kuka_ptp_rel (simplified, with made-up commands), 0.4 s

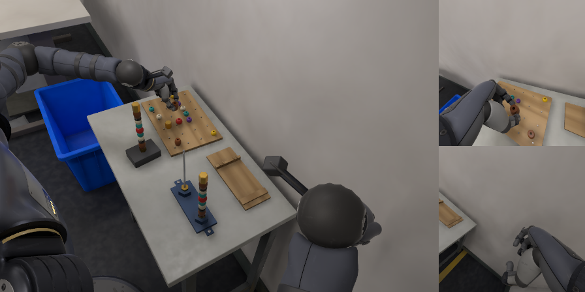R joints 132 82 -106 113 -94 79 -148, 478 -391 385, 0 0 -100, 100 0 0, 21, tips 16 22 106, 17 73 107, 6 44 74, -10 40 66, -22 39 59. L joints 60 58 -69 112 35 -73 102, 586 263 170, 24 -29 -93, -79 -62 -1, 10, tips 15 -28 124, 15 -62 125, 7 -44 63, -10 -41 57, -22 -41 52. Torso joints 726. Base. Camera 143 -465 895, 45 50 -74, 78 -62 6

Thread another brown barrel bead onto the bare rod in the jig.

R: GRIP(21.1)
L: PTP_REL {A1 2.43, A2 -3.77, A3 -0.32, A4 9.78, A5 2.05, A6 -5.27, A7 -1.11}
L: GRIP(0.0)
L: SET_middle({middle_x 0.1, middle_y -1.0, middle_z -0.5})
L: SET_ring({ring_x -0.1, ring_y -1.6, ring_z -0.9})
L: SET_little({little_x -0.5, little_y -1.3, little_z -1.1})
